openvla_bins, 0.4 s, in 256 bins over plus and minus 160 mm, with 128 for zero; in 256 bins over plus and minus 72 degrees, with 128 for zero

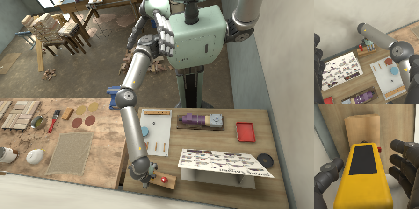R -39 405 886, 20 48 86, 26 -87 42, 70, tips 0 -45 145, 23 42 147, 0 43 147, -23 42 147. L -30 -176 473, -21 95 23, -78 -31 54, 126, tips 0 76 145, 23 -74 147, 0 -74 147, -23 -74 147. Base. Camera 1087, -21 -48 -85

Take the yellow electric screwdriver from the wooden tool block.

128 128 128 128 128 128 120 128 132 128 128 124 128 128 124 128 128 124 128 128 128 128 128 128 128 255 128 128 128 128 128 128 128 128 128 128 128 128 128 128 128
